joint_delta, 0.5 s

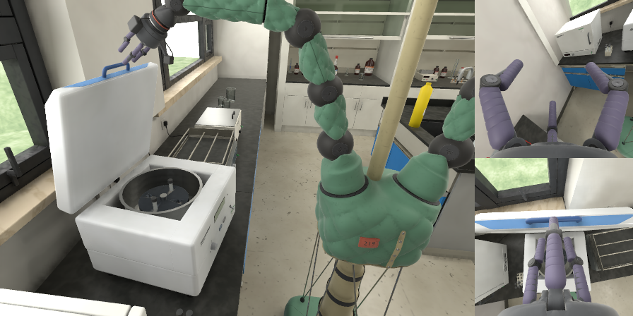R joints 85 -1 -3 69 -17 44 -11, 35 -862 1642, -11 -78 -62, -90 -18 39, 41. L joints 53 -12 15 123 65 89 40, 360 283 1461, 58 -81 -9, -81 -58 2, 102. Torso joints 474. Camera 880 -412 1767, -87 -10 -48, -12 99 1

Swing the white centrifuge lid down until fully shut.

R515567507450504471499490 L501501500499500500500500
